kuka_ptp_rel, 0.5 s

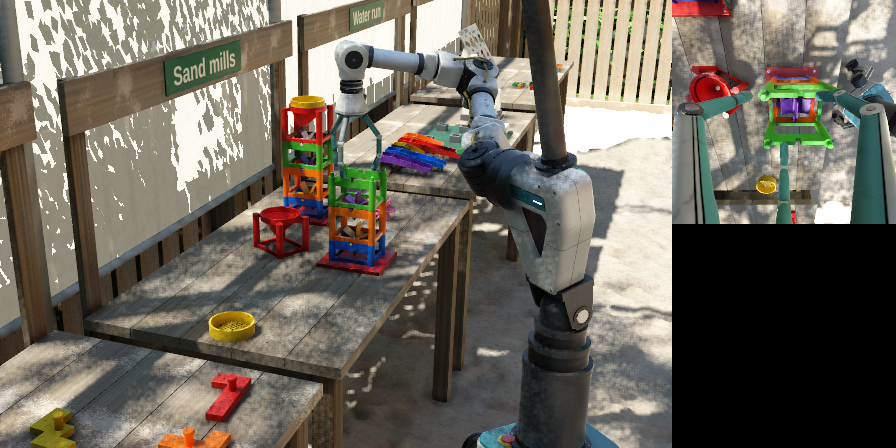R joints 70 130 -47 103 -66 99 60, 261 -581 260, 0 0 -100, -23 97 0, 107, tips 0 -60 200, 52 30 200, -52 30 199. Torso joints 172. Base. Camera 1251 1400 903, -41 -85 -34, -90 43 0

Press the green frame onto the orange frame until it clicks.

PTP_REL {A1 0.36, A2 -0.43, A3 -2.22, A4 -0.06, A5 -0.79, A6 -1.59, A7 -0.58}
GRIP(107.9)
